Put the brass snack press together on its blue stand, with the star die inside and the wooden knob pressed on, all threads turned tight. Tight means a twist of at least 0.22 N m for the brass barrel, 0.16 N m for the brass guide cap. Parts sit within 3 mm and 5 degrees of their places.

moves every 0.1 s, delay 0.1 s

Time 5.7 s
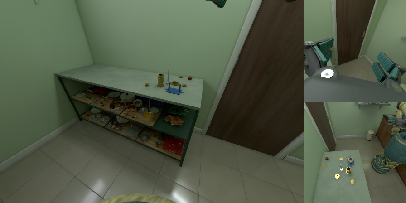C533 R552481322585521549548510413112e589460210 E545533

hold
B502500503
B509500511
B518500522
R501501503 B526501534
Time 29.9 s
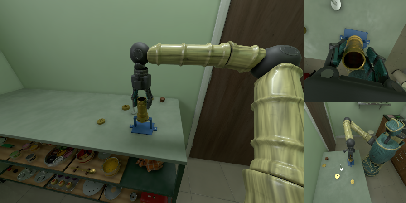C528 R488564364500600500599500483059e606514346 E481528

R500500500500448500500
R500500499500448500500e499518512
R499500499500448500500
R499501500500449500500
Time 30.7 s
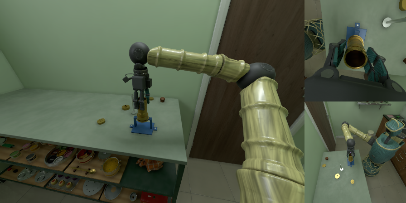C528 R487563364500600500520500598059e605529355 E481528

R500500500501449500500
R499500500501450500500
R500501499500457499500e499500501
R500500499500467499480
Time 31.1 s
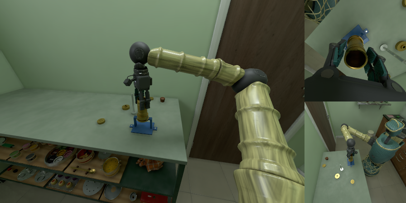C528 R488563364499600500448499585059e604535359 E481528

R499499499500482500500
R499500500500496500500
R501501499499512500500
R501501499499526500500
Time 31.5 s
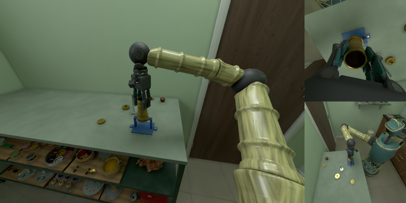C528 R487563364500600500424500565049e604534358 E481528

R501501499500540500500
R501501499500549500500
R501501499500552499500
R501501500499553499500e502485491
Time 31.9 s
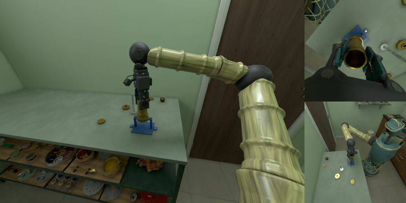C528 R487563364499600500467500594049e605529355 E481528

R501501500499553500500
R501501500499552500500
R501501500499553500500e501484490
R501501500499553500500
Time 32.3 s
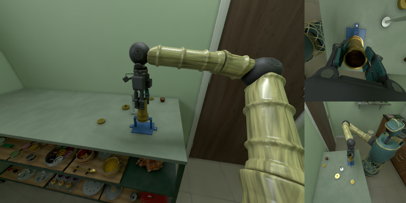C528 R487563364499600501541500591049e606522351 E481528

R501501500499553500500
R502500500499553500500e500484489
R502500500499554500500
R502500500499553500500
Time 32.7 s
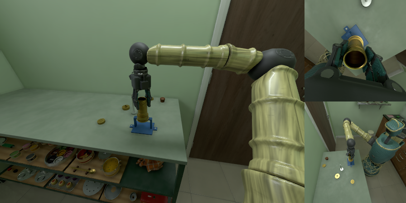C528 R487564364500600501593500537049e606515347 E481528

R502500500499553500500
R502500500500553500500e499482486
R502500500500554500500
R503500501500552500500
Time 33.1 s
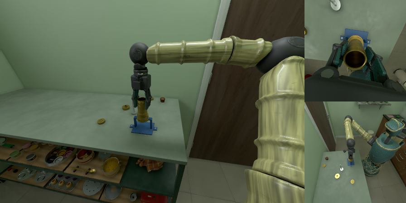C528 R487564364500600500592500462049e606507341 E481528

R503500501500544500500
R503500501500535499500e497487489
R503500501500521499500
hold
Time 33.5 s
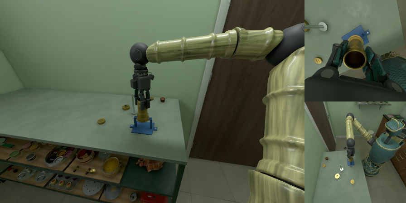C528 R487564364499600500552500414049e604500335 E481528

hold
R500500500500500500500 B500500500
hold
R501500500
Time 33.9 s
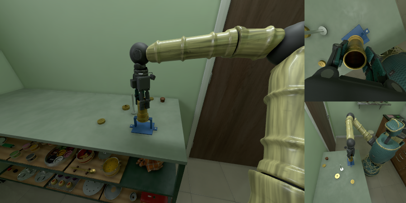C528 R487564364499600500547500412049e604499334 E481528

hold
R500500500500500500500
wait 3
R500500500500499500510
R501500500500489499500
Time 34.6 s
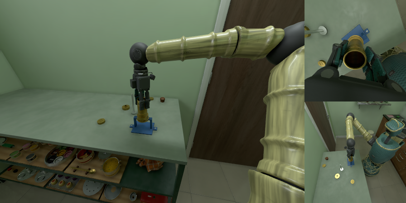C528 R487564364499600500547500412049e604499335 E481528

R502500501500476499500
R501500501500462500500
R500500500500453500500e505521516
R500500500500449500500
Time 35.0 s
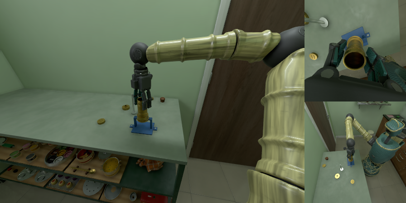C528 R488564364500600500573500432059e605503337 E481528

R499500499500448500500
R499500499500448500500
R499500499500449500500e501520514
R499500500500449500500
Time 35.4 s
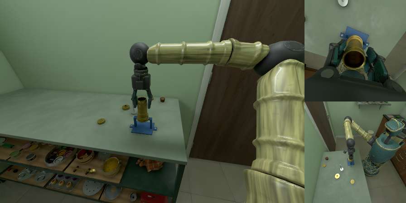C528 R488564364500600500600500502059e606511344 E481528

R500501500500449500500
R500500499500448500500e500518513
R499500499500448500500
R499500500500448500500
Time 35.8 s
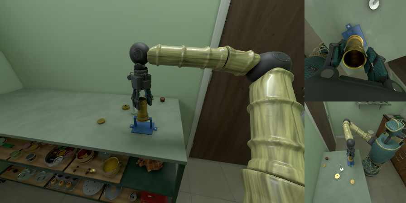C528 R488564364500600500571500570059e606519349 E481528

R499500499500449500500e499517510
R500500499501449500500
R500501500500449500500
R500500500500449500500e496518511
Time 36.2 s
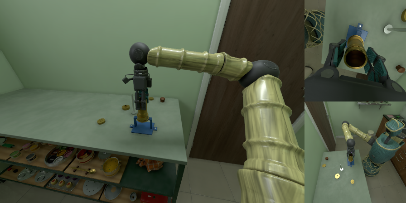C528 R488564364500600500502500600059e606526354 E481528

R499499499500450500500
R499500500500457500500
R499500499500467500480
R499500499500481500500
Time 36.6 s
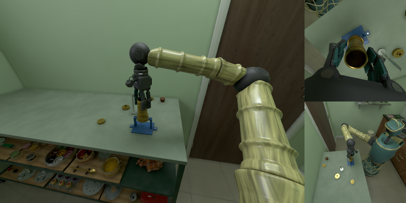C528 R488564364500600500436500577059e605533357 E481528

R500500500500496500500
R501500499500513500500
R501500499500526499500e501494497
R501500499500539499500
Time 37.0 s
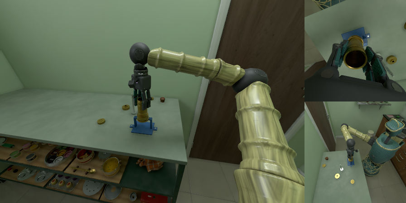C528 R488564364499600500429499571049e605534358 E481528

R501500499499548500500
R501500500499552500500
R501500500499553500500e502485491
R501500500499553499500
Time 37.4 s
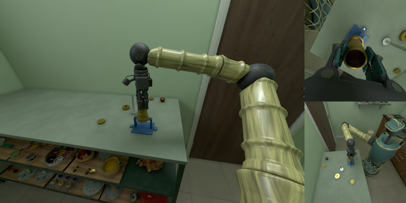C528 R488564364499600500486500599049e606528354 E481528

R501500500499553499500
R501500500499553500500e500483489
R501500501499553500500
R501500501499553500500
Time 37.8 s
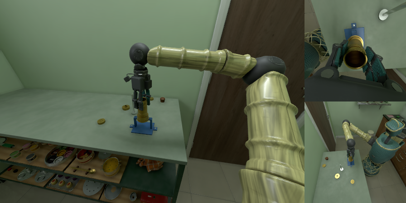C528 R488564364500600501558500581049e606521350 E481528

R501500501499554500500e501484489
R502500501500553500500
R502500501500553500500
R502500501500553500500
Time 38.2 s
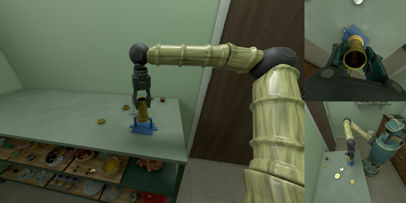C528 R487564364500600500598500518049e606514345 E481528

R502500502500553500500e499482486
R503500502500553500500
R503500502500552500500
R503500501500544500500
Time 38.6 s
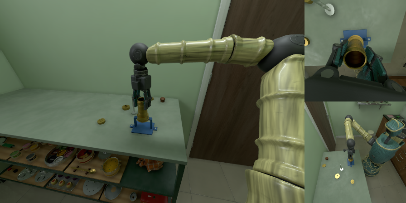C528 R487564364500600500583500444049e605505339 E481528

R503500501500535499500e498487489
R503500501500520499500
R503500501500508499500
hold
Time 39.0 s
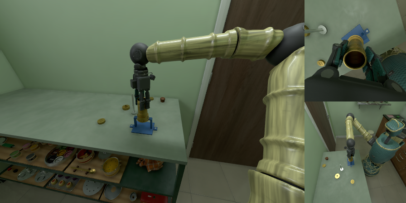C528 R487564364499600500547500412049e605500335 E481528

hold
R500500500500500500500
hold
hold
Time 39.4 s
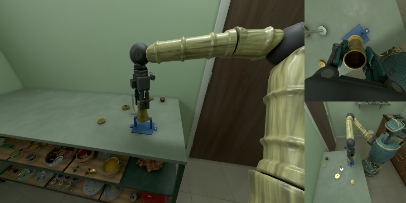C528 R487564364499600500546500411049e604500335 E481528

R501500500
R501500500500500500510
R502500500501491499500
R503500501501478499500
R502499501500463500500
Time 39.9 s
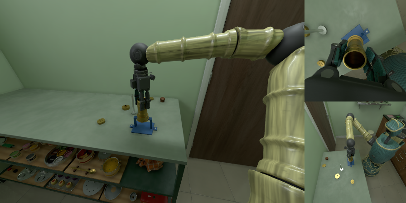C528 R487564364499600500551500414060e604500335 E481528

R501500501500453500500e505521516
R500500500500448500500
R499500499500447499500
R499500499500447500500e501521515
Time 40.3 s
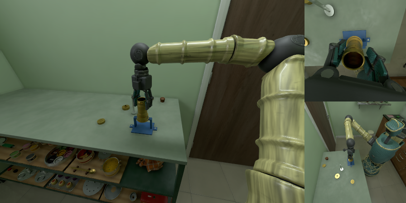C528 R488564364500600500593500462059e606508341 E481528

R499500499500447500500
R500501500500447500500
R499500500500447500500e500519513
R499500499500447500500
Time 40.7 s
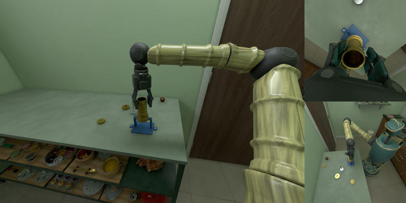C528 R488564364500600500592500539059e606516346 E481528

R499500500500447500500
R500500499500447500500e499518512
R499500499500447500500
R499501500500447500500
